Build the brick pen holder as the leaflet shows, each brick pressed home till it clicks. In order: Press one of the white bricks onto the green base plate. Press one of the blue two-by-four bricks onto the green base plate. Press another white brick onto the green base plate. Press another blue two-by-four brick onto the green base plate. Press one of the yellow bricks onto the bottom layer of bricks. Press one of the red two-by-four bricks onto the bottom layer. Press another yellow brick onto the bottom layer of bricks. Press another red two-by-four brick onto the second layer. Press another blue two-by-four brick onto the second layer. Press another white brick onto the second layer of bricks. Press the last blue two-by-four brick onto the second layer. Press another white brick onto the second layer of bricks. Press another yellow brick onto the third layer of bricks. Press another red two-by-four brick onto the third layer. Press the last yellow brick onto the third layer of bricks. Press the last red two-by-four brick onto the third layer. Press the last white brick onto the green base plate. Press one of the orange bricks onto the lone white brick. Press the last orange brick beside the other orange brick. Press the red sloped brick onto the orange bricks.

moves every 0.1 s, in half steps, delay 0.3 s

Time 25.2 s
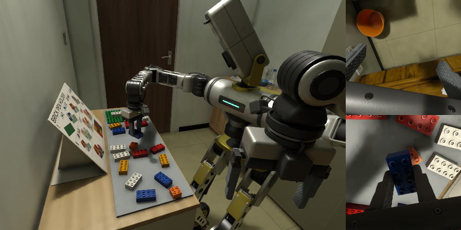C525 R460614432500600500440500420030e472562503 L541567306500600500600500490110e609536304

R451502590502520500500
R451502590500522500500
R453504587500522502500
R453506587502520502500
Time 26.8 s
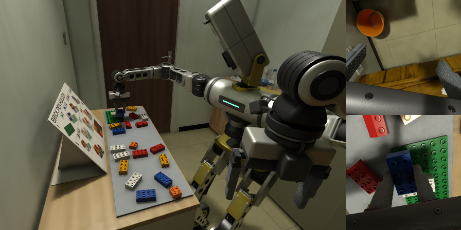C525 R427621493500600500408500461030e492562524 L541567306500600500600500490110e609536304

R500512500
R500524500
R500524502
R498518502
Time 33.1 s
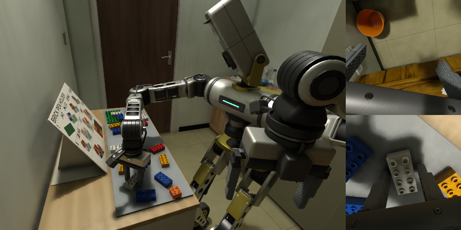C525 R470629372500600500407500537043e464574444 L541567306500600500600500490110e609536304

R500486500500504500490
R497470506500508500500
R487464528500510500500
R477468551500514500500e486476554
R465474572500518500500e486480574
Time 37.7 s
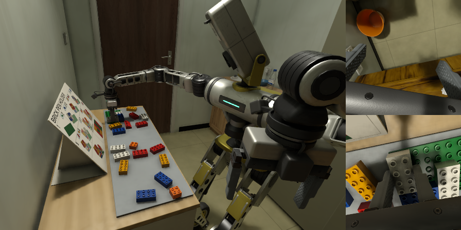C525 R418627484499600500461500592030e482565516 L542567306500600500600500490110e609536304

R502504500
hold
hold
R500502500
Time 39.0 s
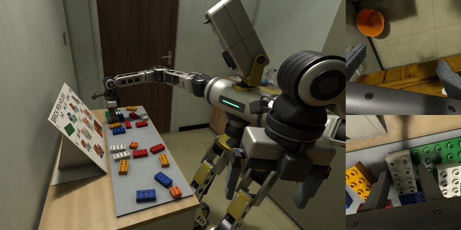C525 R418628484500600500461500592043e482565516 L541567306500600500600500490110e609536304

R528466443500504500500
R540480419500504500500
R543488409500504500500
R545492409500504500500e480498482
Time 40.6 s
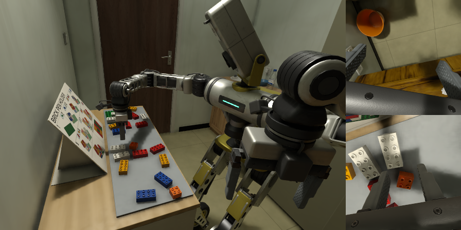C525 R448615422500600500471500596043e466567491 L541567306500600500600500490110e609536304

R543504409500504500500
R545504411500504500500
R545506411500504500500
R545508409500506500500
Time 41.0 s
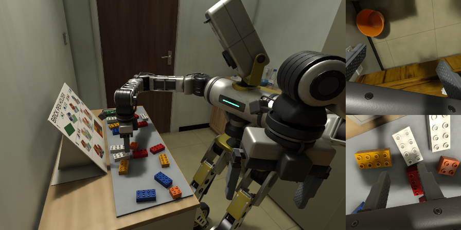C525 R458616401500600500475500597043e461567473 L541568306500600500600500490110e609536304

R545510409
R543510411498504500500
R541512415498504500500
R538514424498504500500
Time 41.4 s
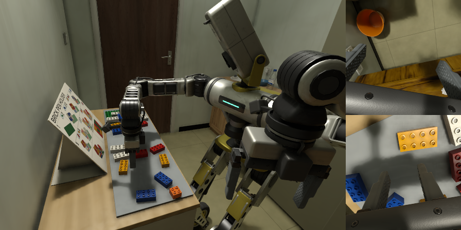C525 R467617384500600501478499597043e461568453 L541567306500600500600500490110e609536304

R528518443498504500500
R518518462
R508512481500502500500
R503504494
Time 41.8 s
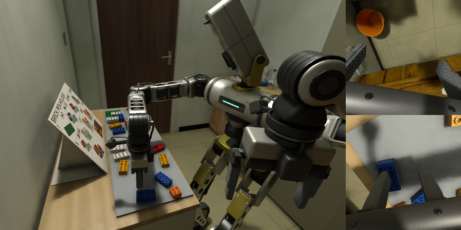C525 R477620362500600500481500598043e467569434 L541567306500600500600500490110e609536304

hold
hold
R498518500
R500536500
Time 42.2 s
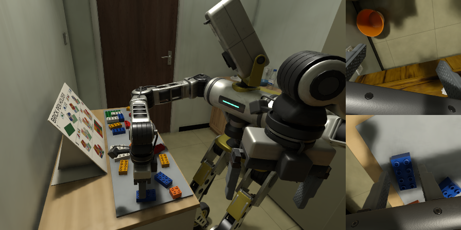C525 R480623357500600500483500599043e470571429 L541567306500600500600500490110e609536304

R500534500
R500520500
R500510500
hold
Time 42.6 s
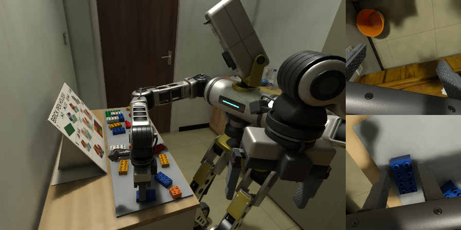C525 R480626357500600500483500599043e470573429 L541567306500600500600500490110e609536304

hold
R500498500500500500460
R500498500500500500460
R500500500500500500460
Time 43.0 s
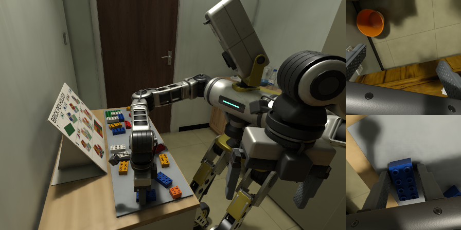C525 R480629357500600500483500599043e470574429 L541567306500600500600500490110e609536304

hold
R500498500
R498486504500492500500
R493476513500482500500
R481474532500474500500
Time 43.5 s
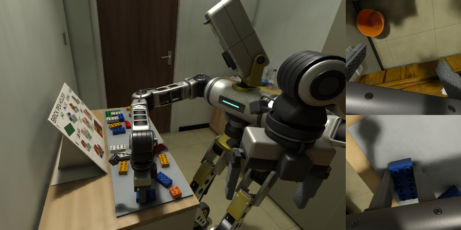C525 R480629357500600500483500599030e470574429 L541567306500600500600500490110e609536304

R472476555500470500500
R462480574500468500500
R455484587500468500500
R451486592500468500500
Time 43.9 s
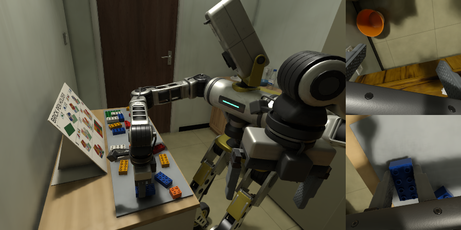C525 R478625361500600500471500596030e468572432 L541568306500600500600500490110e609536304

R451486592502466500500
R451488592502466500500
R453490593502468500500
R452492594500468500500
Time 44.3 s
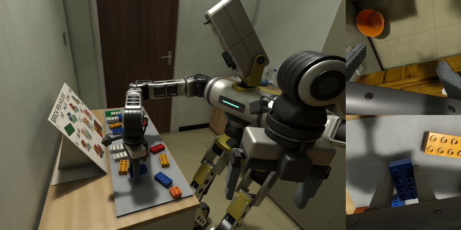C525 R468621379499600499449500586030e462570451 L541567306500600500600500490110e609536304

R451492592500468500500
R451492592502468500500
R451492592502466500500
R452494594500466500500
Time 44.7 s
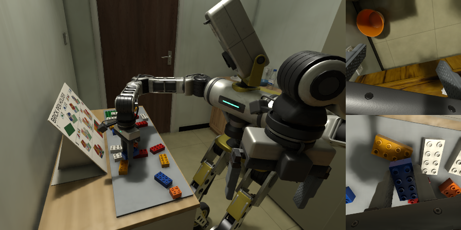C525 R458619400499600499429500570030e461568472 L541567306500600500600500490110e609536304

R452496594500466500500
R451496592502466500500
R451496592502468500500
R451496592500468500500
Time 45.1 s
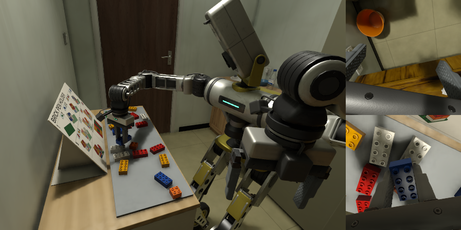C525 R447617420500600499413500550030e466567490 L541567306500600500600500490110e609536304

R452496594500466500500
R452496594500466500500
R451498592500466502500
R451500592502466502500
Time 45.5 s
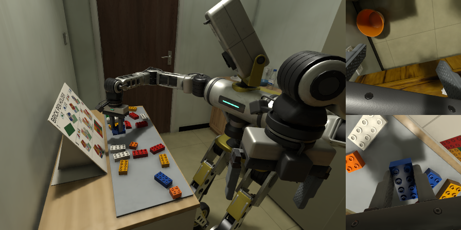C525 R437616438500600500405500530030e472565504 L541568306500600500600500490110e609536304

R451500592502466500500
R451502592500466500500
R453504591500468502500
R457506585500468502500
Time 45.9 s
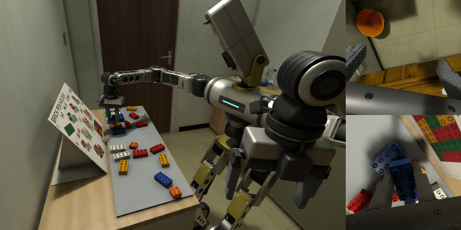C525 R427616459500600499400500505030e478564511 L541567306500600500600500490110e609536304

R460510577500466500500
R468514558502470500500e496498496
R480516538502478502500e496496496
R490514519
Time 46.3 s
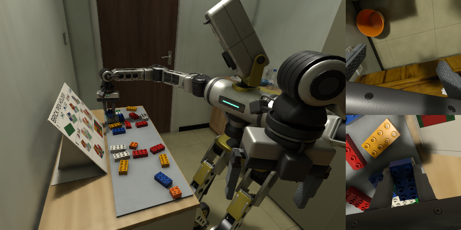C525 R416616479500600499402500480030e480564514 L541567306500600500600500490110e609536304

R497512506500496500500
R500508500
R500504498
hold
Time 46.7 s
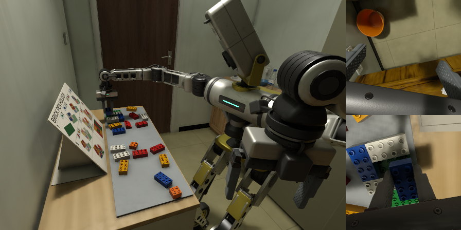C525 R410620491500600500408500461030e479564513 L541567306500600500600500490110e609536304

hold
hold
R500512500
R500522500
R502524500
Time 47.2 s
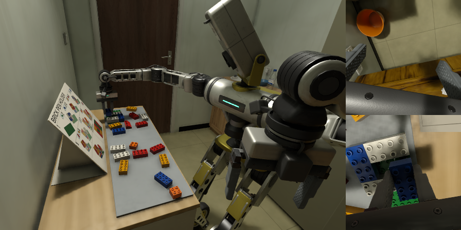C525 R410621491500600500408500461030e479564513 L541568306500600500600500490110e609536304

R502518500
R502512500
R502510500
R500514500
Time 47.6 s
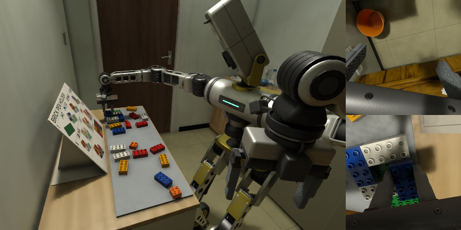C525 R410624491500600500408500461030e479565513 L541567306500600500600500490110e609536304

R500518500498500500500
R500526500498500498500
R500532500498500496500
R500520500500500498500
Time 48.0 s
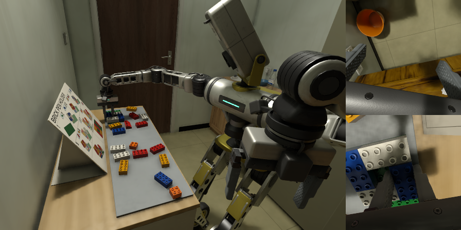C525 R410627491500600500408500461030e479565513 L541567306500600500600500490110e609536304

R500506500502500500500
R500502500
hold
hold
